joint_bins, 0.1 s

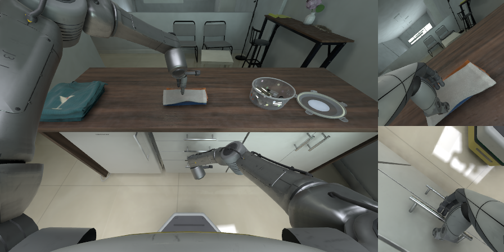R joints 52 3 -118 43 -157 37 115, 588 -71 449, 95 0 -32, -32 0 -95, 40, tips 14 22 134, 25 79 135, 7 79 136, -11 79 131. L joints 114 32 -122 74 -95 39 -104, 763 34 978, 10 0 -100, -100 0 -10, 42, tips 14 -22 134, 25 -80 136, 7 -80 135, -11 -80 131. Torso joints 683. Base. Head 0 49. Camera 135 0 1379, 66 0 -75, 0 -100 0

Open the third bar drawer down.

128 128 128 128 128 128 128 78 128 128 128 128 128 128 128 127 128 128 127 128 128 128 128 128 128 128 128 102 128 128 128 128 128 128 128 128 128 128 128 128 128 128 128 128 128 128
